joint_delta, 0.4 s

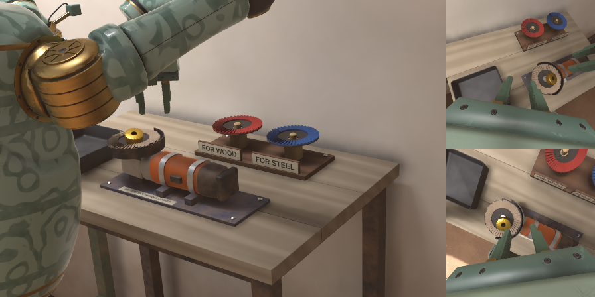R joints 117 23 -107 112 -109 76 -148, 453 -27 181, 18 17 -97, 57 -82 -4, 39. L joints 79 57 -66 135 -142 88 14, 460 149 211, 50 -36 -79, -60 -80 -2, 34. Torso joints 308. Base. Camera -576 -980 645, 74 56 -38, 58 -81 -7

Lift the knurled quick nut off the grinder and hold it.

R456502498551445392412515 L500500500499500500500500 B500500500
